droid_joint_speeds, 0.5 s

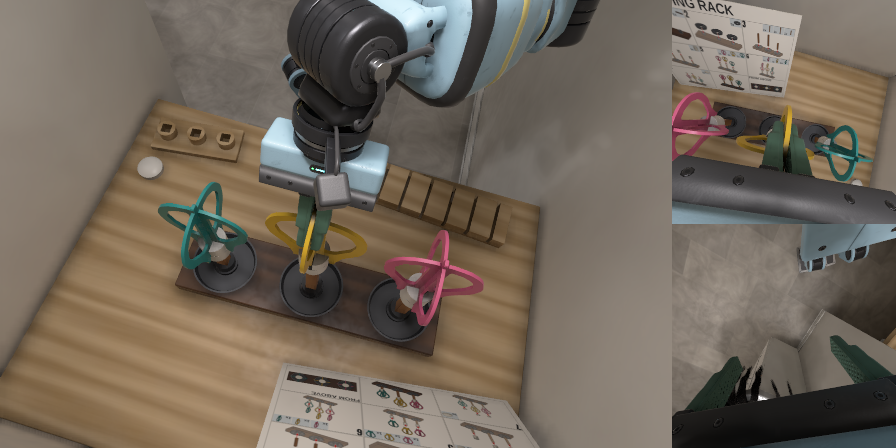R joints 47 115 21 135 -44 99 -131, 255 -338 399, 0 0 -100, 0 100 0, 110. L joints 42 111 -3 87 94 -85 -136, 415 677 399, 27 31 -91, 76 -65 0, 5. Torso joints 396. Base. Camera 489 826 834, -22 -32 -92, -90 43 7

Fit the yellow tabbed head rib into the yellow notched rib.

[0.00, 0.00, 0.00, 0.00, 0.00, 0.00, 0.00, 0.00, 0.06, -0.04, -0.07, 0.04, -0.04, 0.02, 0.03, 1.00, 0.000, 0.000, 0.000, 0.000]
